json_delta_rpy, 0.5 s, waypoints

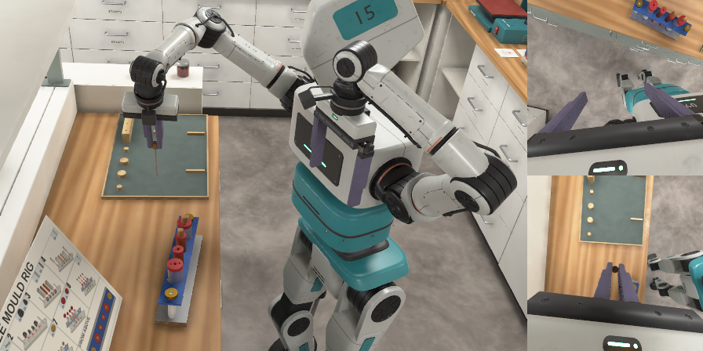R 452 -287 282, -14 -28 -95, -88 47 -1, 14. L 252 215 455, 0 0 -100, 0 -100 0, 128. Base. Camera 870 970 1169, -41 -69 -60, -88 47 7

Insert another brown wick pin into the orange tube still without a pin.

{"right": {"position": {"x": 29.1, "y": 191.2, "z": 2.9}, "rotation": {"roll": 0.5, "pitch": -0.7, "yaw": -5.8}, "grip": 0.00}, "left": {"position": {"x": -0.4, "y": 0.6, "z": -0.5}, "rotation": {"roll": -0.1, "pitch": 0.0, "yaw": 0.0}}}
